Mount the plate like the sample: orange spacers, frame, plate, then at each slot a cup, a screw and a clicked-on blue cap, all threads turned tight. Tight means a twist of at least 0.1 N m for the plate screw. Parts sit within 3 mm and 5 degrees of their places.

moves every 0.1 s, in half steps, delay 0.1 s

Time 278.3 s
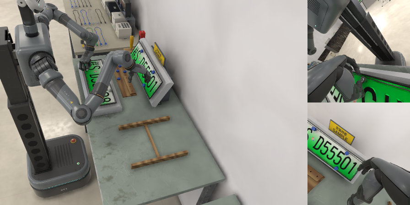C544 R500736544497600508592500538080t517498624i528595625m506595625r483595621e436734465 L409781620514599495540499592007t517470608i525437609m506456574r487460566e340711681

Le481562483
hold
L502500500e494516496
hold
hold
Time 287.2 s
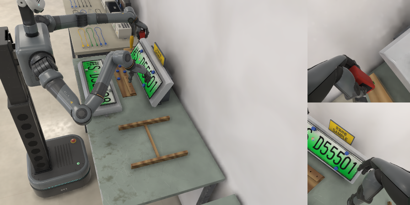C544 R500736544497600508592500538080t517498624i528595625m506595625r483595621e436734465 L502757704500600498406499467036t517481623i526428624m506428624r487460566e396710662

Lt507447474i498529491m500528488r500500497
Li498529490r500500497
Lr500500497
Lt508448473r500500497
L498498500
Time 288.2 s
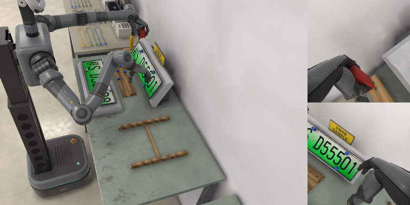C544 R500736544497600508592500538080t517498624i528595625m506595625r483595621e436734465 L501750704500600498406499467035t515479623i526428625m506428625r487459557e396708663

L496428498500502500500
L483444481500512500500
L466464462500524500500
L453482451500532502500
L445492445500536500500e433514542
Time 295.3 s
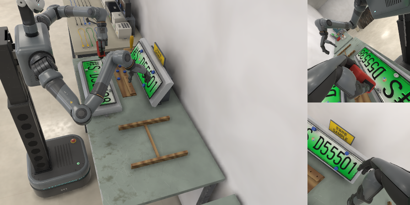C544 R500736544497600508592500538080t517498624i528595625m506595625r483595621e436734465 L434741631500600500473500596033t528480623i526428625m506433624r486457557e349711681

hold
L498512498500502502500t494446473
L498508500500500502500
L500504500498498502500
L500502500498498500500t494446472
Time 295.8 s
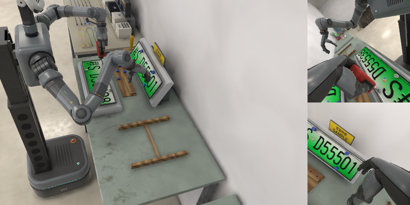C544 R500736544497600508592499538080t517498624i528595625m506595625r483595621e436734465 L434741631500600501472499596033t526480623i526428625m506433624r486457557e349710681

L500500500500498500500
L500498498500496500500t494447473m500522490
L502498498498494500500
L502496500498494500500
L502496500500494500500
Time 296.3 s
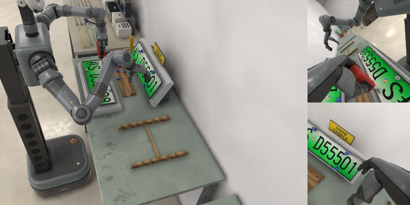C544 R500736544497600508592500538080t517498624i528595625m506595625r483595621e436734465 L434741631499600500463500593034t522480623i526428625m506431624r486457557e346709682

L502494498500494500500
L502494498500494500500
L502492498500494500500t499447473m500525488e496484502
L500492498500492500500e492486502
L500492498500492498500
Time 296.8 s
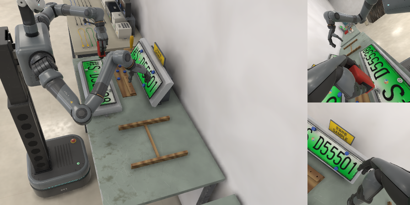C544 R500736544497600508592500538080t517498624i528595625m506595625r483595621e436734465 L434741631499600500454500589035t517480623i526428625m506429625r486457557e344707682

L500492498500494498500
L502492500500494500500
L502490500500492500500t504448474m500528487
L500490498500492500500
L500490498502492500500
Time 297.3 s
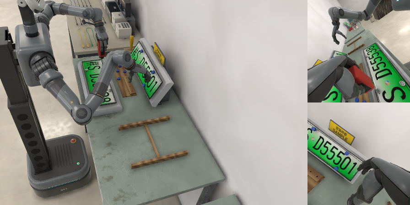C544 R500736544497600508592500538080t517498624i528595625m506595625r483595621e436734465 L434741631499600499445500584034t512479623i526428625m506427625r486457557e341705682

L500490498502492500500
L500490500500494498500
L498490500500494498500t509448474i498527490m500529487
hold
hold
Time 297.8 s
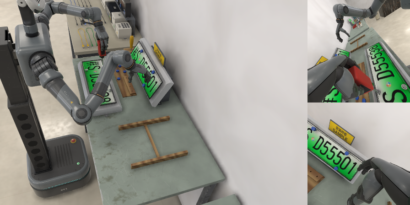C544 R500736544497600508592500538080t517498624i528595625m506595625r483595621e436734465 L434740631499600499438500579034t509479623i526430625m506427625r486456556e339703682

L500500500502500498500t513448474
hold
hold
hold
Lt514448474
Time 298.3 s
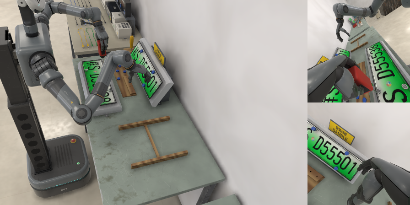C544 R500736544497600508592500538080t517498624i528595625m506595625r483595621e436734465 L434740631500600500438500579034t509479623i526430625m506427625r486457556e339702682

hold
L498498500
Lt514447473
hold
hold
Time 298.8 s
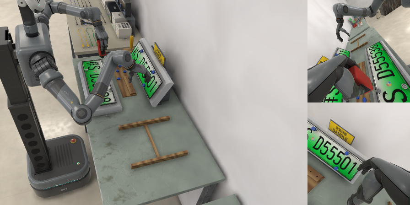C544 R500736544497600508592500538080t517498624i528595625m506595625r483595621e436734465 L434740631500600500438500579034t511479623i526429625m506427625r486457557e338702682

hold
L500484500
L498472498498502502500
L490468495500510502500
L482472493500520500500
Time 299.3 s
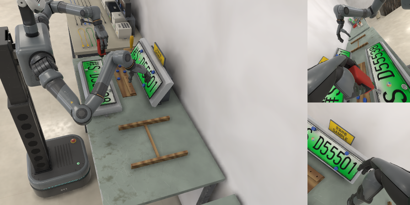C544 R500736544497600508592500538080t517498624i528595625m506595625r483595621e436734465 L434737631500600499439500579035t514480623i526429625m506428625r486457557e339702682

L475482490500530500500
L471492490500536500500t512447472
L469498488500538500500
L469498488500536500500
L467498488500536500500
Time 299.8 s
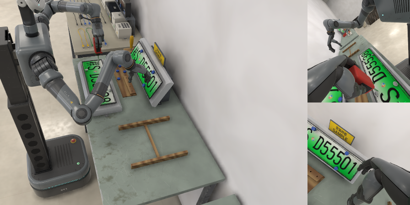C544 R500736544497600508592500538080t517498624i528595625m506595625r483595621e436734465 L427733628500600500462500593035t517480623i526428625m506428625r486457557e340703682

L467498488500538502500e506506502
L467498488500538502500
L469498488500536500500
L469498488500536500500
L469498488500538500500
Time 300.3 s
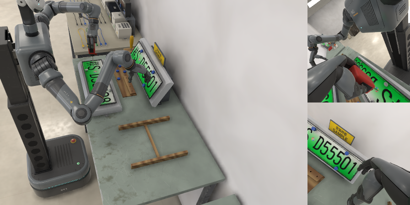C544 R500736544497600508592500538080t517498624i528595625m506595625r483595621e435734465 L419734625500600500496500600035t518480623i526428625m506429625r486457557e342705682

L469498488500538500500
L469498488500536502500
L471498490500532502500
L475498490500528500500
L482498493500520500500
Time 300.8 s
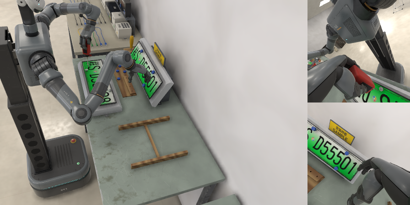C544 R500736544497600508592500538080t517498624i528595625m506595625r483595621e435734465 L411734622499600500527500596035t518480623i526428625m506429625r486457557e346708682

L490498495500512500500
L496498498
hold
hold
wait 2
L498510500
